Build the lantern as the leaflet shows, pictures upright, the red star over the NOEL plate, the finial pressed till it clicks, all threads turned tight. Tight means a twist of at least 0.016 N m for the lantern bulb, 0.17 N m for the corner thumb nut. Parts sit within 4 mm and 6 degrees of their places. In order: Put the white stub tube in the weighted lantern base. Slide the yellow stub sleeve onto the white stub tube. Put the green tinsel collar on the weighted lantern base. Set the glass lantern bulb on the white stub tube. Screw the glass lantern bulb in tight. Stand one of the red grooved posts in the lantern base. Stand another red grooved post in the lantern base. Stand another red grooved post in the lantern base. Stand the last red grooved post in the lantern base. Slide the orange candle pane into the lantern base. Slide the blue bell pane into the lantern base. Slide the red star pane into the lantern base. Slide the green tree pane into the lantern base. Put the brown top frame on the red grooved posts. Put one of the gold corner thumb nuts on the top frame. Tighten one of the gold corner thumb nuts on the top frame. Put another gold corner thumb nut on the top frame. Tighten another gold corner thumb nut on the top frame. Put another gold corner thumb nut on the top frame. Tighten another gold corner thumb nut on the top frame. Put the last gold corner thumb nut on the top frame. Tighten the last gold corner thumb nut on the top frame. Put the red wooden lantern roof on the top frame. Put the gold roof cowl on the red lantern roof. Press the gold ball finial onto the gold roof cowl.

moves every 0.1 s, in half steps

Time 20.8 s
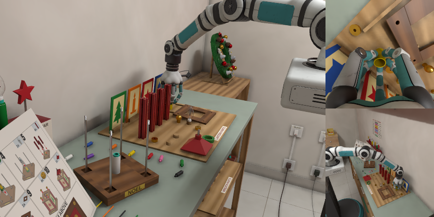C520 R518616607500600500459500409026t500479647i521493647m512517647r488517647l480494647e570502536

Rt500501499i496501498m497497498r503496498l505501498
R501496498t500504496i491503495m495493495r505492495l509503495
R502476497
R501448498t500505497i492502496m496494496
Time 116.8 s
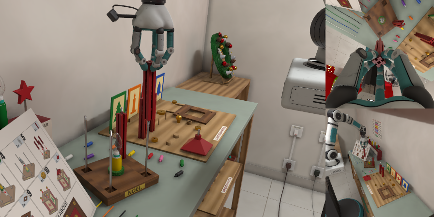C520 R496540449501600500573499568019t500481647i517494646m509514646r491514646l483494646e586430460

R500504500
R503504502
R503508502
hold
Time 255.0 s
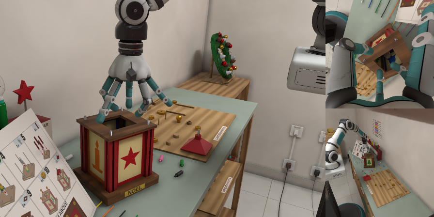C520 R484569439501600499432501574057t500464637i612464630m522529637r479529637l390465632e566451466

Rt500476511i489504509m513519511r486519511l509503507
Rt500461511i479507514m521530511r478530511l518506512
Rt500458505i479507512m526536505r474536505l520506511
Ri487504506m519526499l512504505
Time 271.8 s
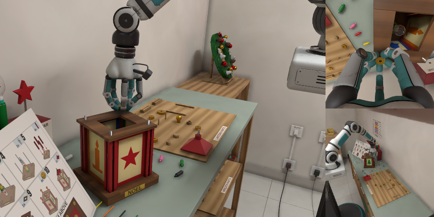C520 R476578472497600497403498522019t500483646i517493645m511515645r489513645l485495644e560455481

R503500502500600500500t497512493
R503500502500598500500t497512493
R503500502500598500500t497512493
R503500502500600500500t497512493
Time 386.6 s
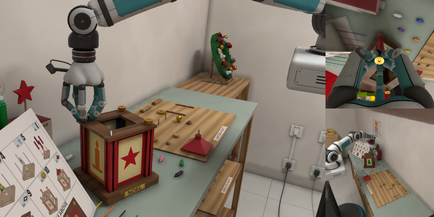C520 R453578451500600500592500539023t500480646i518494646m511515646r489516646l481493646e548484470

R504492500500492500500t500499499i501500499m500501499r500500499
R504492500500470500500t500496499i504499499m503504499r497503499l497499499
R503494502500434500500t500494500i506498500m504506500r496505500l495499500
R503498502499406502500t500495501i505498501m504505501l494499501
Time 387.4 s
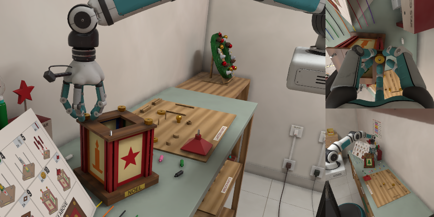C520 R453577450500600500505500600036t500474646i524492647m515521646r485521646l475492646e549483470

R503496502500396500500
R503496502499396502500
R503498502499394502500
R503498502500394500500
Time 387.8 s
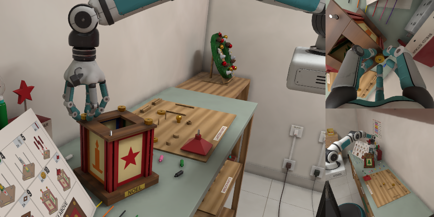C520 R453577451500600500433500574036t500474646i525492647m515521646r485521646l475492646e549482470

R504498500500396500500
R503498499500396500500
R504496500500394500500
R503498502500394500500
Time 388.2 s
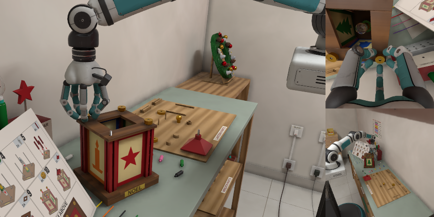C520 R453577450500600500400500506036t500474646i525492647m515521646r485521646l475492646e549483470

R503496502499396502500
R503496502500396500500
R503496502500394500500
R504498500500394500500
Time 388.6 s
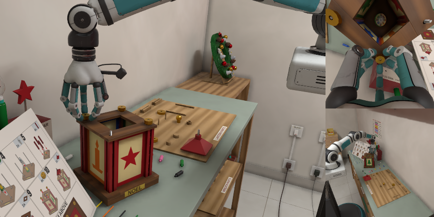C520 R453577451501600500425500434036t500474646i525492647m515521646r485521646l475492646e548483470

R504496500499396502500
R503496499499396502500
R503498502502394501500
R503498502502394501500
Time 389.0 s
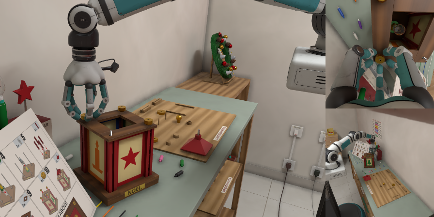C520 R453577451500600500493500400036t500474646i525492647m515521646r485521646l475492646e549483470

R504498500500396500500
R504498500500396500500
R503500502500394500500
R503500502499394502500
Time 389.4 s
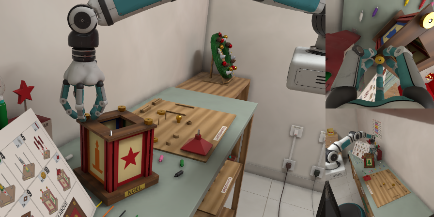C520 R453577451500600500565500424036t500474646i525492647m515521646r485521646l475492646e548483470

R503500502499396502500
R503498502500396500500
R504498500500396500500
R504498500500418500500
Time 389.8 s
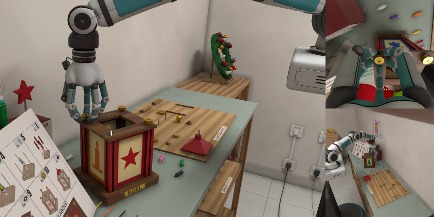C520 R453578451500600500598500481036t500474646i525492647m515521646r485521646l475492646e548483470

R502496501499458502500
hold
R503496502500500500500
hold
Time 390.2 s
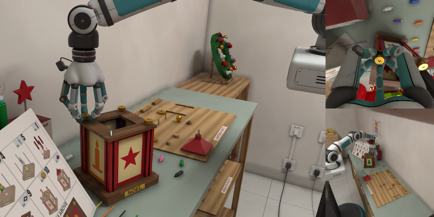C520 R453577451500600500600500500036t500474646i525492647m515521646r485521646l475492646e548483470

hold
Rt500503500i496501499m499498500r501498500l502501500
Rt500504500i495502499m497495500r503495500l506502500
R504498500500502500500t500504500m495493500r505493500l509503500
R504498500500506500500t500504500i496501500m497497500r503497500l504501500
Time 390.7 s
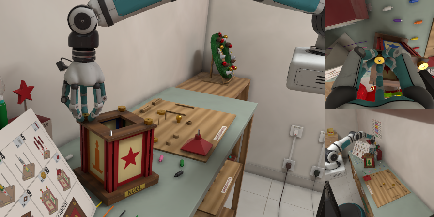C520 R453578450500600500600500498026t500478646i520494646m512516646r488516646l481494647e548483470

R503498502500522500500t500504500i496501500m497497500r503496500l505501500
R503498502500542500500t500504500m498498500l499500500
R503498502500570500500t500501499i497501498m498497498r502497498l504501498
R503498502500594500500t500505496i492503495m495492495r505492494l510503494
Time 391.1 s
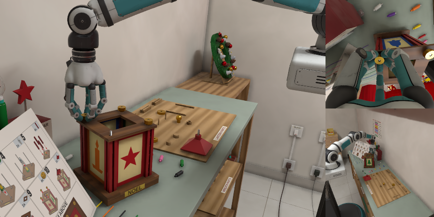C520 R453578450501600500592499460022t500481646i518494646m511515646r490516647l481494646e548484470

R503498502500606500500t500510494i487505492m491488491r509487491l517505491
R502498501502608501500t500513493i483506490m489485489r511483489l520506488
R503496502502608501500t500513493i482506489m488484488r511482488l521506488
R503496502500606500500m487484488r510482488l520506488
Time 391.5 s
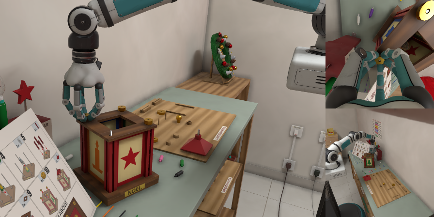C520 R453578450500600500545500411019t500482645i517495645m511513645r491515645l483495645e548484470

R503496502500606500500
R503496502500608500500m487485488r509482488
R503496502500608500500
R502496504500608500500
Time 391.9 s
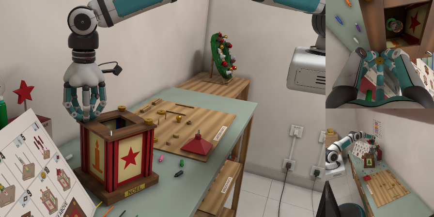C520 R453578450500600500458500409019t500482645i517495645m510513645r491515645l483494646e548484470

R502496504500608500500
R505496503500608500500
R505496503500608500500
R505496503500608500500
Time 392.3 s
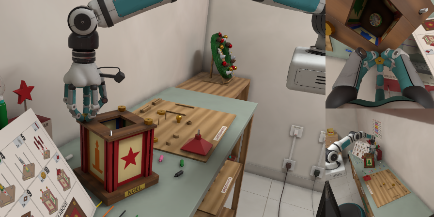C520 R453578450500600500406500466019t500482645i517495645m510513645r491514645l484494646e548483470

R505496503500608500500
R505496503500608500500
R505496503500608500500
R505496503500606500500
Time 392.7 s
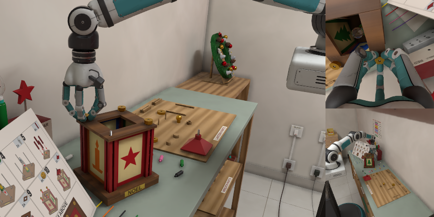C520 R453578450500600500410500544019t500482645i517495645m510513645r491514645l484494646e548483470

R503496502500606500500
R503496502500608500500i481504489r508481488l519507488
R503496502500608500500
R503496502500608500500
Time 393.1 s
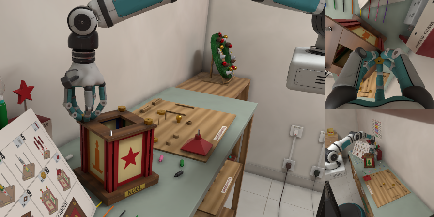C520 R453578450500600500468500595018t500482645i517494645m510513645r490514645l483494646e548484470

R504496500500608500500
R504496500499608502500
R504496500499608502500
R503496502500608500500
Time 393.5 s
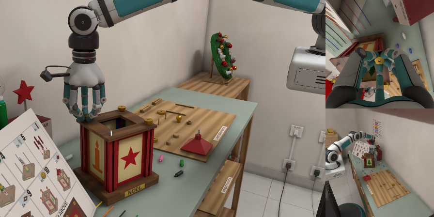C520 R453578451500600500546500589018t500482645i516494645m510513645r490514645l483494646e548483470

R503496502500608500500
R503496502500608500500
R503496502500586500500
R502496501500546500500
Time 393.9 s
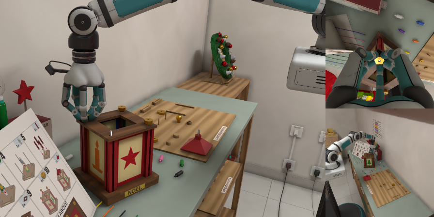C520 R453578451500600500592500540018t500482645i516495645m510513645r490514645l483494646e548484470

Rt500511494i484504491m490488491r507484490l517508489
Rt500509495i487503493m491490493r506486492l514507491
Rt500511494i485503491m490488491r507484490l517507489
Rt500506497i491502496m494493496r504491495l510504495
Rt500501500i499500500m500499500r501499500l501500500
Rt500499500i501500500m501500500r500500499l500499500
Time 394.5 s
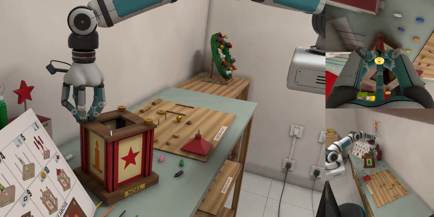C520 R453578451500600500592500538020t500481645i517495645m510514646r490515646l482494646e548484470

R504496500500498500500r500500499l500500499
R504494500500494500500t500499499i501500499m500500499r500500499l500500499
R503492502500490500500t500499499i501499499m500501499r499500499l499500499
R503492502499470502500t500496500i503498500m502503499r498503500l496499500
